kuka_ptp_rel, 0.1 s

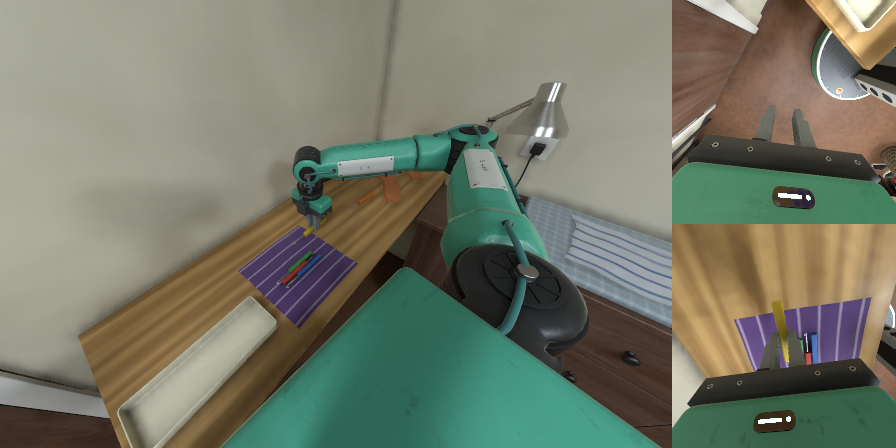R joints 86 66 -93 115 -95 84 -48, 512 -342 899, 1 -1 -100, -99 -13 -1, 12. L joints 17 84 -12 139 91 -99 -3, 351 377 962, -1 0 -100, -81 -58 1, 26. Torso joints 598. Base. Head -43 45. Camera 113 -56 1391, 51 -49 -71, -69 -73 0

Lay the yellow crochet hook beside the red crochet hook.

R: PTP_REL {A1 -0.52, A2 -1.69, A3 0.09, A4 1.82, A5 -0.72, A6 0.15, A7 3.79}
R: GRIP(0.0)
